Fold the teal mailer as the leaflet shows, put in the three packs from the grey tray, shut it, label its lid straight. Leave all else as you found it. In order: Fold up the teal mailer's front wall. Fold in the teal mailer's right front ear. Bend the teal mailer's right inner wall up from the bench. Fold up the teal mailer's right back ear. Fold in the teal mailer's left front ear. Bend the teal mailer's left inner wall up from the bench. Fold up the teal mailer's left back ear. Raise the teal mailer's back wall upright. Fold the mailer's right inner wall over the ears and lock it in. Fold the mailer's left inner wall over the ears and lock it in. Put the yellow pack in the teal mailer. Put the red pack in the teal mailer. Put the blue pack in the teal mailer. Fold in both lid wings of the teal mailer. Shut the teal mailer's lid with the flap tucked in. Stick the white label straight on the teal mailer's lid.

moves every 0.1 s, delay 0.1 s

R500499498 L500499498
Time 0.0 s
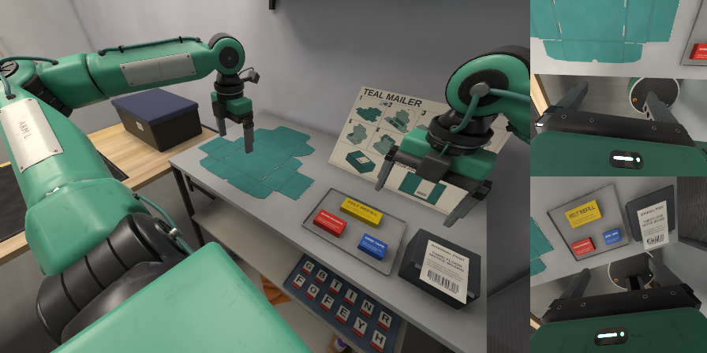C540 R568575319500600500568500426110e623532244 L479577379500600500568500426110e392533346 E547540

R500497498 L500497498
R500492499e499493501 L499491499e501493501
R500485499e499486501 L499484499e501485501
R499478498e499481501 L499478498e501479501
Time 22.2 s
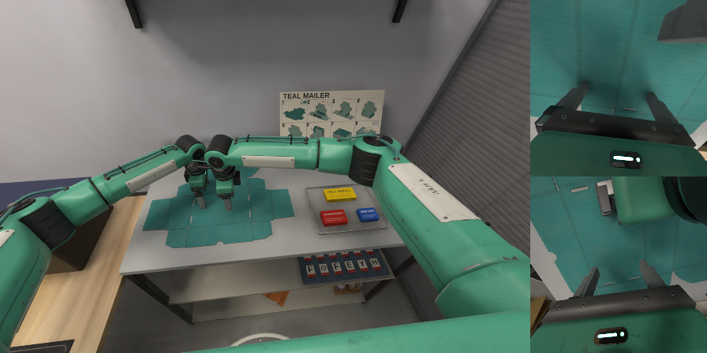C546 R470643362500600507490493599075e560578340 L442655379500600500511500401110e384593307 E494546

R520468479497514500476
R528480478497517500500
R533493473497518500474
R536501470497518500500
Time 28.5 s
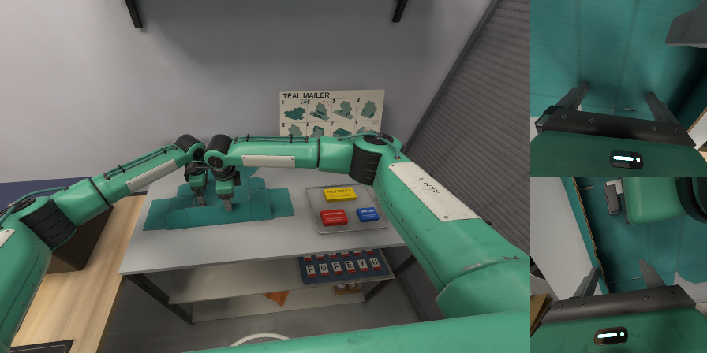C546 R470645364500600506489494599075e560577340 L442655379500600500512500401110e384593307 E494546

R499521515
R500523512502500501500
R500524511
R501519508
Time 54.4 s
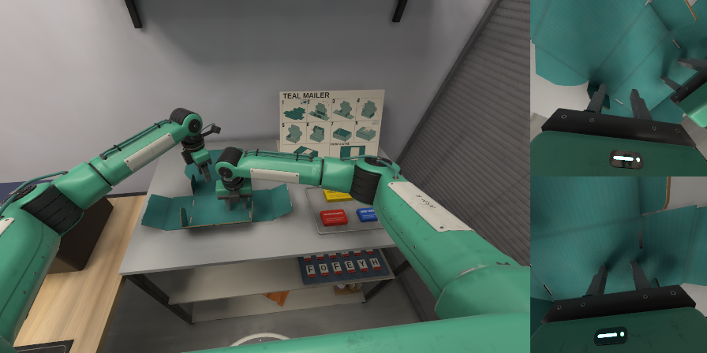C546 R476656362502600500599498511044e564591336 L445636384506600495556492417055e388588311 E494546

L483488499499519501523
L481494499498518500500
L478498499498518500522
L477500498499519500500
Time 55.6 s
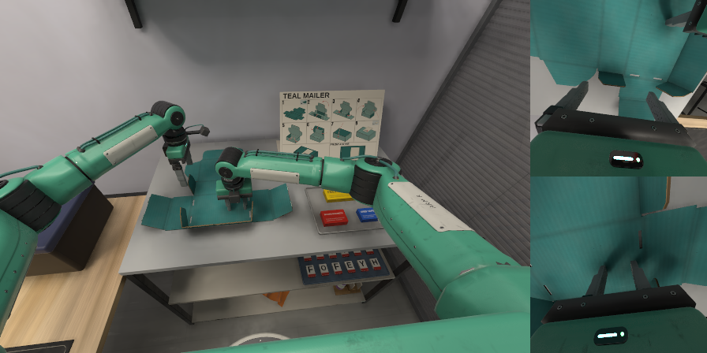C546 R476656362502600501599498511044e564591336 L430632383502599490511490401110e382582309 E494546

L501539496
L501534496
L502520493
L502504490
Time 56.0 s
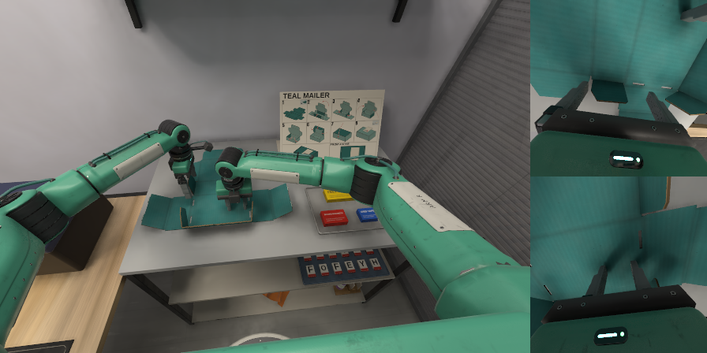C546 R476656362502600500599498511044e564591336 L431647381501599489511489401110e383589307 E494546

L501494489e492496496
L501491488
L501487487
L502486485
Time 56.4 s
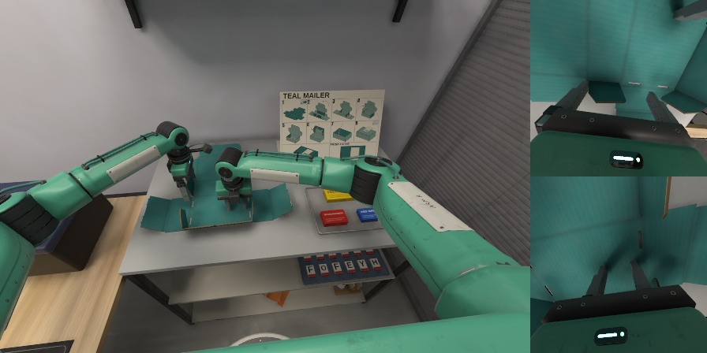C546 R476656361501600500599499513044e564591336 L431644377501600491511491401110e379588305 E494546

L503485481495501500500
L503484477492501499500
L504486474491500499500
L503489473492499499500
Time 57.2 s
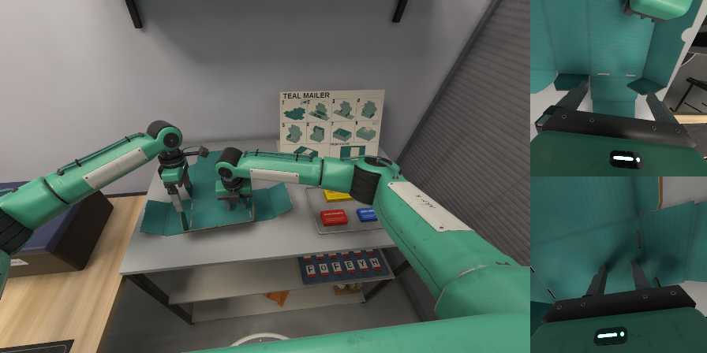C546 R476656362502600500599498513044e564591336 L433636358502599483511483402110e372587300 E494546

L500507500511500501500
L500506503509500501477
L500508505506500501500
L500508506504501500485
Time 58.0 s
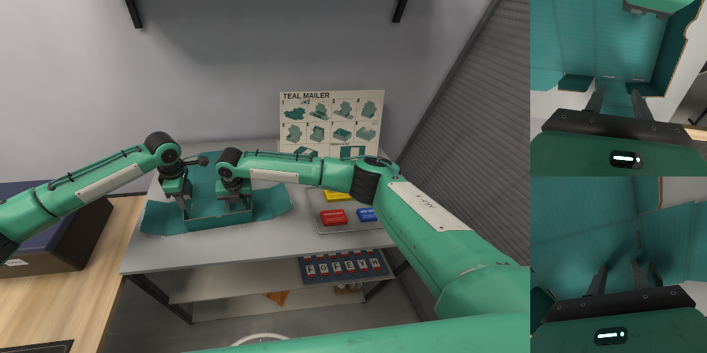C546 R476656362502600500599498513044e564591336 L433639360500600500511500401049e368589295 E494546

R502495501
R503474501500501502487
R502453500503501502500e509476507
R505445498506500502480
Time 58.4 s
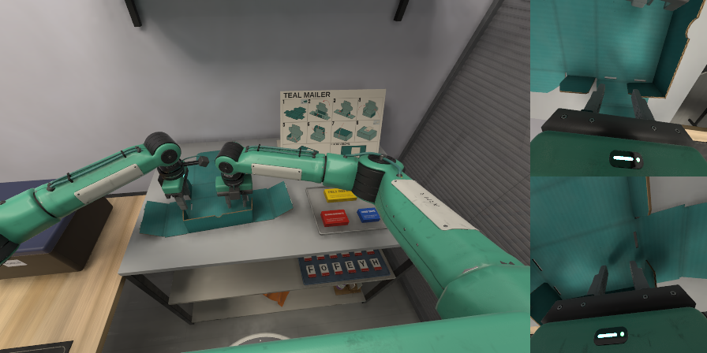C546 R476649361501600500599499512032e565589335 L433640359500600500511500401050e368589293 E494546

R518453499509500501500
R534464502510501501489
R546481504511501501500
R552494505511500501490e552494490
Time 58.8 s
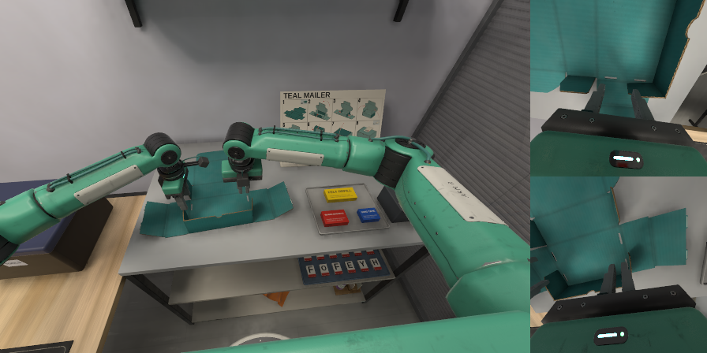C546 R486631362499599514599500511010e576579337 L433640359500600500511500401050e368589293 E494546

R554501504511500501500e554496486
R554502504511500501500e554497482
R552502504511500501500e551499479
R551504506511500501500e549500476
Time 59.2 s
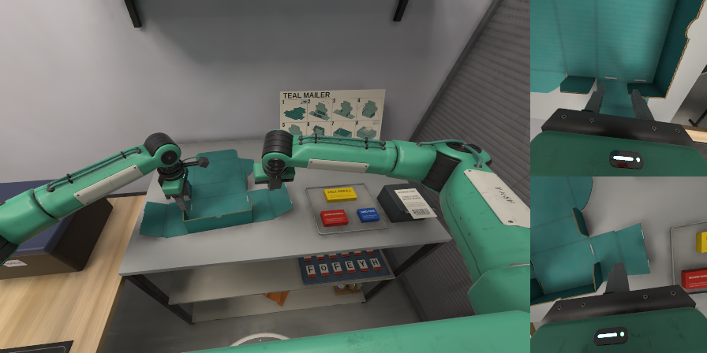C546 R508632364497595530599500511000e599577331 L433640359500600500511500401050e367589293 E494546

R545512510511501501500e542504476
R536521515511501501500
R523531518511500501500
R511536520511500501500
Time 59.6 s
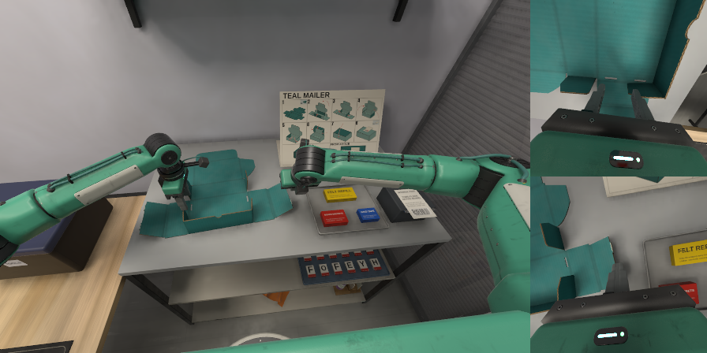C546 R525638369495589545599500511000e616578322 L433640359500600500511500401050e367589293 E494546

R504537520509501501500
R500533518507501501500e493516500
R500520511504500500500e494509501 Le501498502
R500506503
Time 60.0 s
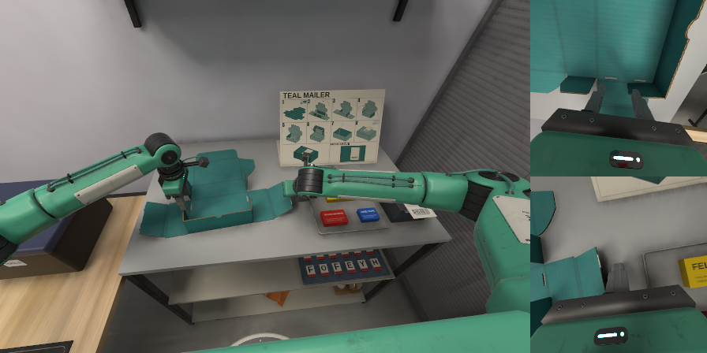C546 R527653377494583555599500510000e617586319 L433640359500600500511500401050e367589293 E494546

hold
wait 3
R499499499
R499498498
hold
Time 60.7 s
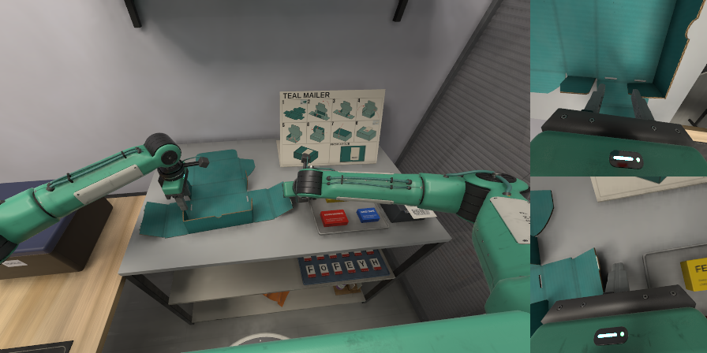C546 R527653377494583555599500510000e617587319 L433640359500600500511500401050e367588293 E494546

hold
hold
R501478497497500500500
R501457494494499499500
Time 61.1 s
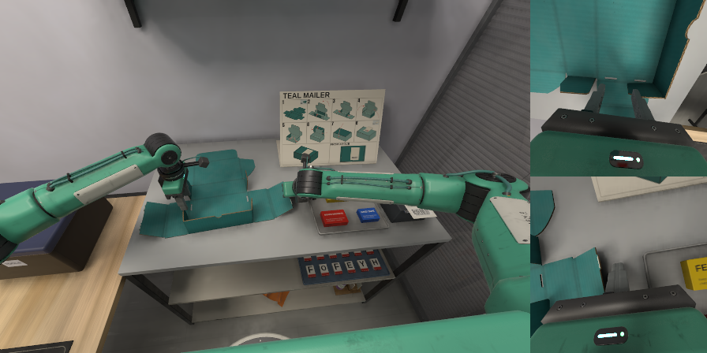C546 R527653377495583555599500510000e617587319 L433640359500600500511500401050e367588293 E494546

R496448491490498498500e499470510
R489455489488498498500e490473514
R473466487486498498500e477481520
R460481485486498498500e463492524
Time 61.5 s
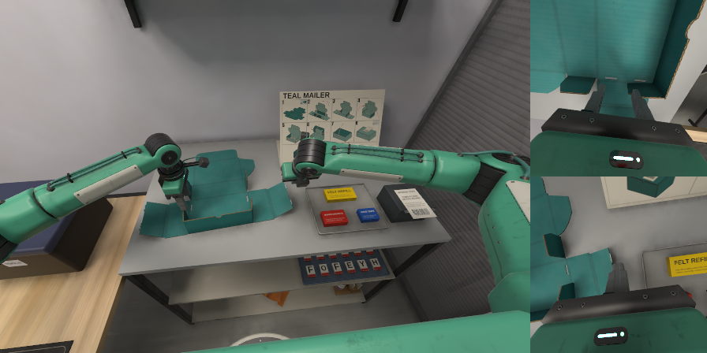C546 R524633374495591542599499513000e616577322 L433640359500600500511500401050e367588293 E494546

R452491485486498498500e454497525
R451496485486498498526 L499499499500500500500
R450498485486498498500 L500490499499499500500
R451499485487498498540 L500480500498498500505
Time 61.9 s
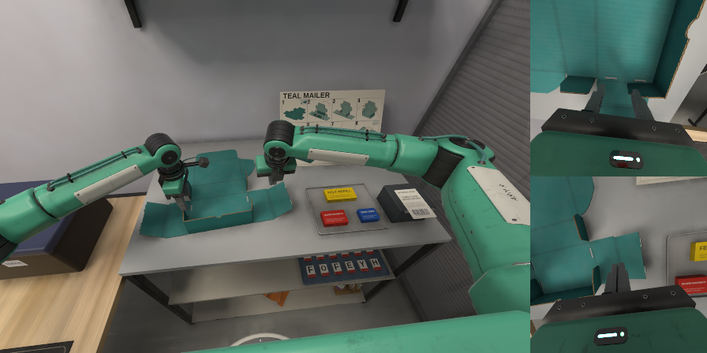C546 R504630367497598522599499516012e599575332 L433640358500600499511499401050e367588293 E494546

R451498485487498499531 L499475505498498500500
R452499485487498499540e449502510 L498479510498498500518
R452503485490498499528 L497487517497497499500
R454508486495499499526 L496495521497497499518
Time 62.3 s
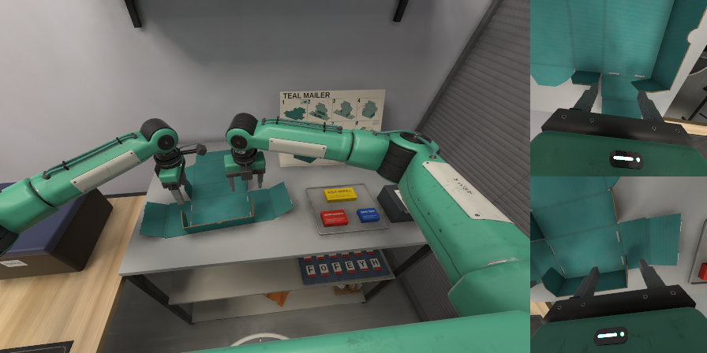C546 R483629362500600503598500518082e577576338 L433631362501600496514496401073e368585296 E494546

R464523489 L495499524497498500500
R476537492 L495500524498498500519
R489546496500500501500 L495500523498497500500
R496547498e491522494 L496501521498498500500
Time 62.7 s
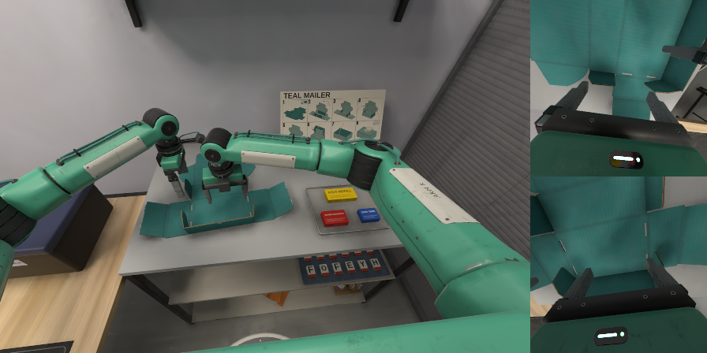C546 R469641357501600500598499519100e561581338 L430631372502600491518491402110e374584301 E494546

R499538499 L498500513499499500500
R500528499
R501522499
R501519499
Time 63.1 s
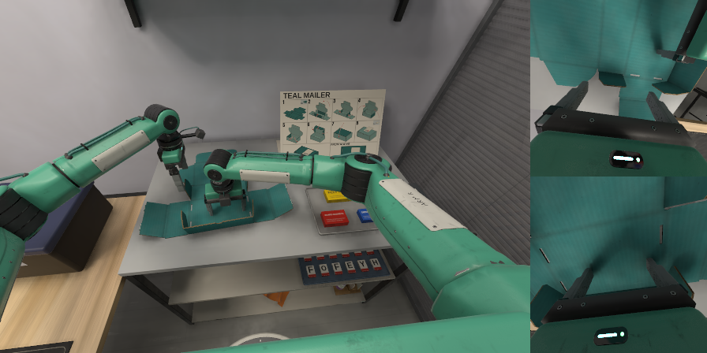C546 R468656357500600500598500519100e558589335 L429632377503599490519489402110e377583304 E494546

R502519499 L501500500
hold
hold
hold
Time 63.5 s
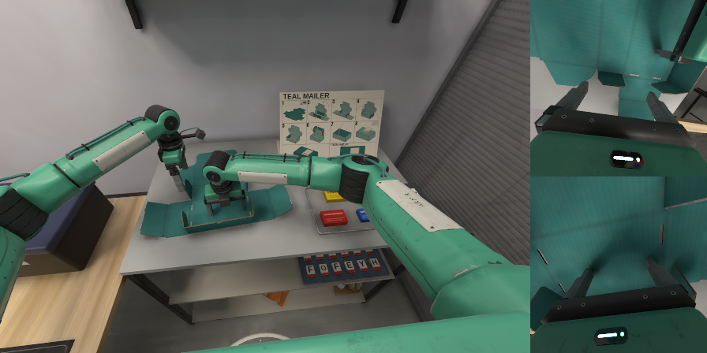C546 R468657359502600501598498519100e556590337 L429632378503599490519490402110e377584306 E494546

L501515499
L501529498
L501535497
L501529497
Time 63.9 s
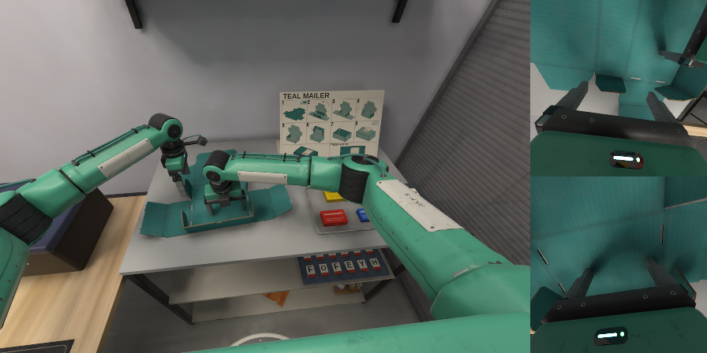C546 R468656359502600501598498519100e556590337 L429640377503599490519490402110e378587305 E494546

L503517493e498505497
L503503489
L502494489
L503490488
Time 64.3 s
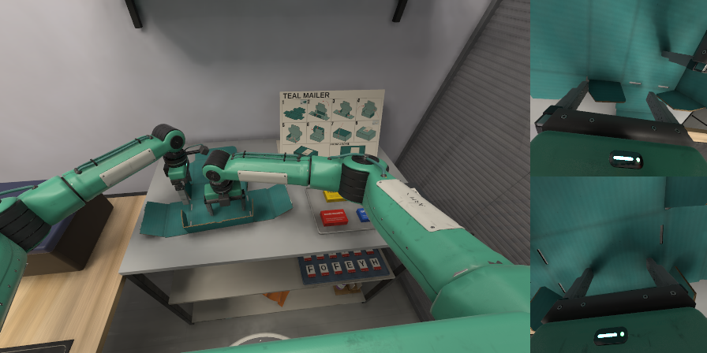C546 R468656359502600501598498519100e556590337 L430645374502600491520491402110e376589303 E494546

L504488485
L504488483
L503494487
hold
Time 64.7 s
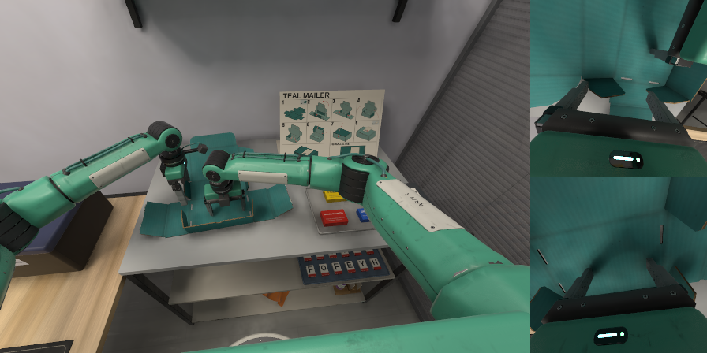C546 R468656359502600501598498519100e557590336 L431639369502600493520492402110e373587301 E494546

hold
hold
L503496487494500499500
L505490478491500499500
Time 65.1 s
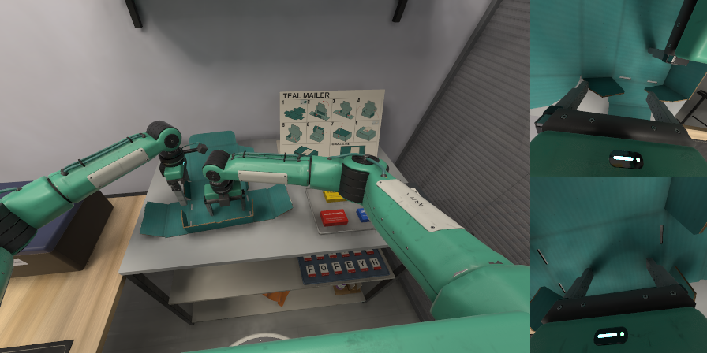C546 R468656359502600501598498519100e556590336 L431639369502600492520492402110e372587300 E494546

L506491473490500499500
L506495472490500498500
L506500471
L506506473498500500500
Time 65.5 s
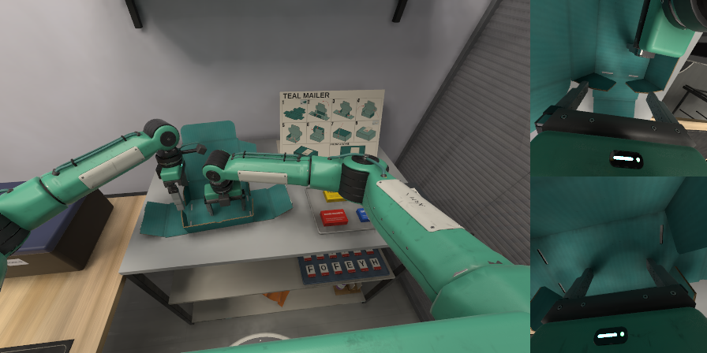C546 R468656359502600501598498519100e556590337 L433634359504598483520482404110e371587299 E494546

L504509481504500501500
L502510490508501502487
L501509499509501502500
L500508503507500501483
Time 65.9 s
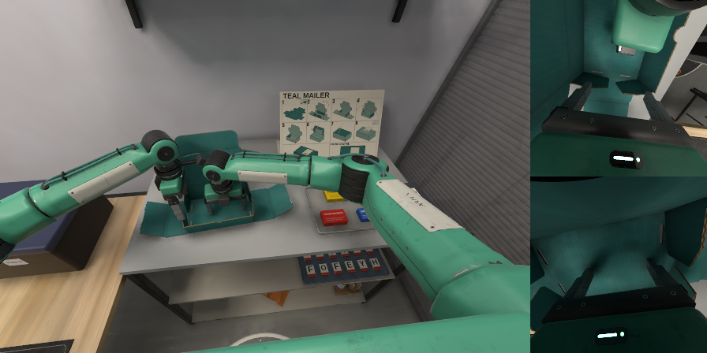C546 R468656359502600501598498519100e557590337 L434637353501600493519493402097e366588294 E494546

L500507504504500500500
L500507505503500501485
L500509504
L500508502500500500484
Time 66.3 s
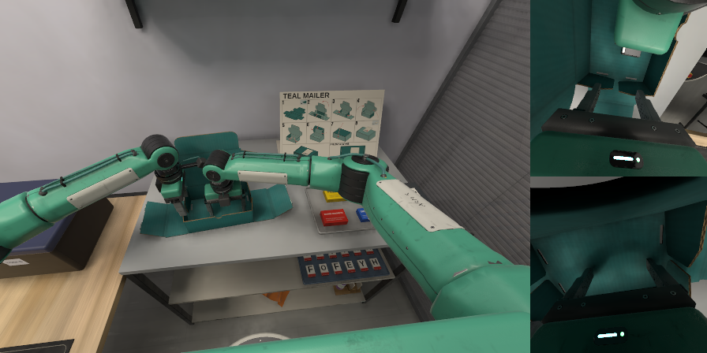C546 R468656359502600501598498519100e556590337 L434638355500600501520501402066e365589293 E494546

L500509501
R501515499 L500508502
R501497499
R501476499499500502477e508487504
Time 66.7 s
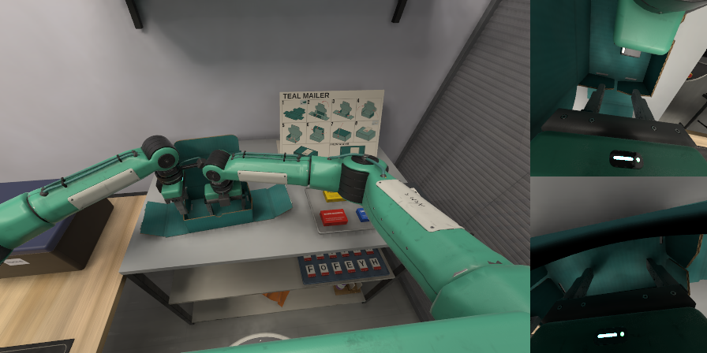C546 R468656359502600501598498519100e556590337 L434639355500600500519500402050e365589293 E494546

R501455499501500502500
R503445499504500502460 L500507499
R514452501507500502477
R527460505509500502474
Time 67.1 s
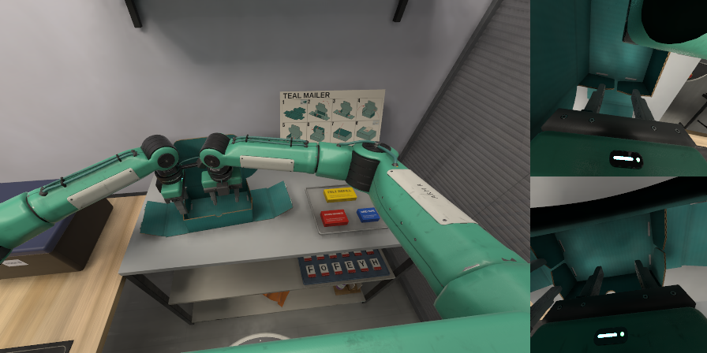C546 R469639358500600504598500519055e560582338 L434639354500600500519500402050e366589292 E494546

R541476508510500502500e546485500
R549492509510500502476e551490496
R552500509509500502500
R553502509509500502487
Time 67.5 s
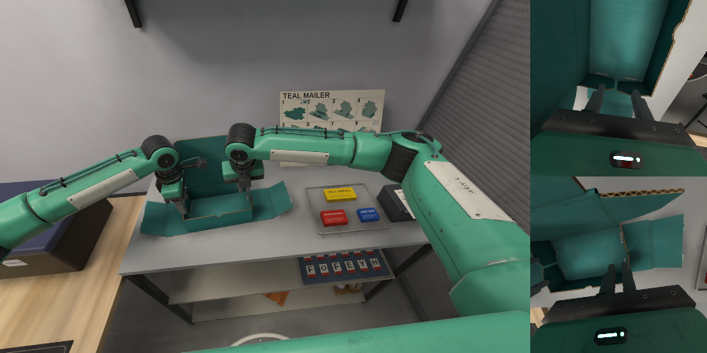C546 R486630361496598519598500519010e578575338 L434639354500600500519500402050e365589291 E494546

R552502510509500502500
R551502510510500501500
R551503510510500501500e549497479
R547505510510500502500e545498477
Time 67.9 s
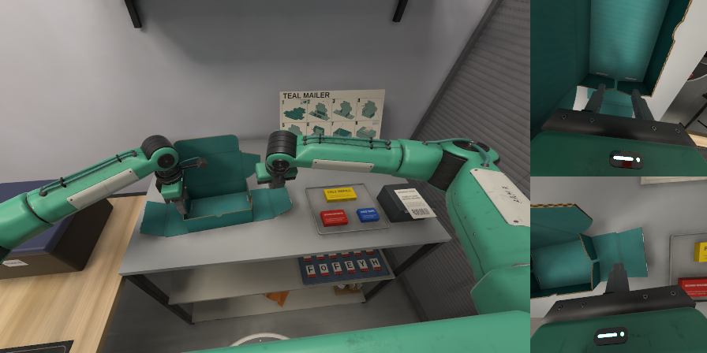C546 R508631366494594533598500520000e601575331 L434639354500600500519500402050e365589291 E494546

R541513515510500502500e538504477
R532522518510501502500e526510481
R519531520509501501500
R508536521509500501500
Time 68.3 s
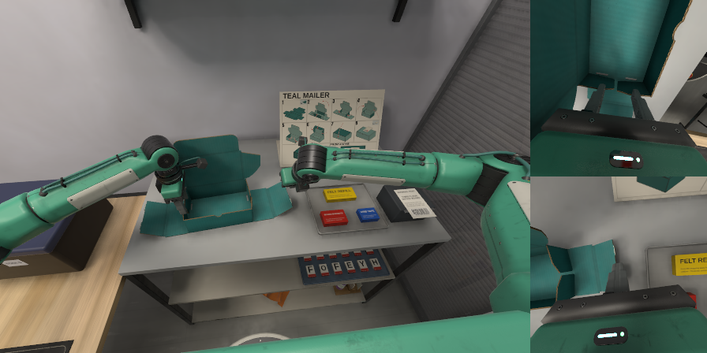C546 R524638372491588546598500519000e617576322 L433639354500600500519500402050e365589292 E494546

R501536521508500501500
R499533518506500501500
R499519510504500501500
R499507503
